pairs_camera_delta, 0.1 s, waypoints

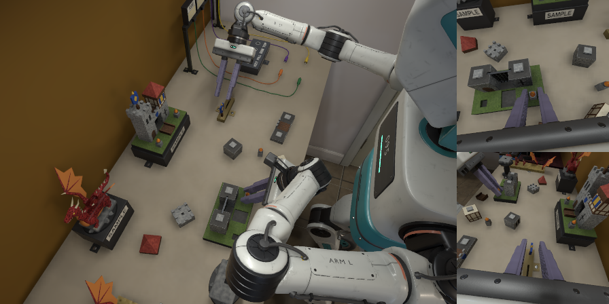R -18 -190 1029, -26 94 23, -94 -30 18, 29. L 56 127 912, -54 30 79, 30 -81 51, 23. Base. Camera 1715, 0 -54 -84

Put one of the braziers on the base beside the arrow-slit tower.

R: position x=+0 y=+0 z=+0 | L: position x=+0 y=+0 z=+0 rotation rx=-0.3 ry=-0.4 rz=-0.3 grip=+7 | base forward=+0 left=+0 turn_left=+0.0
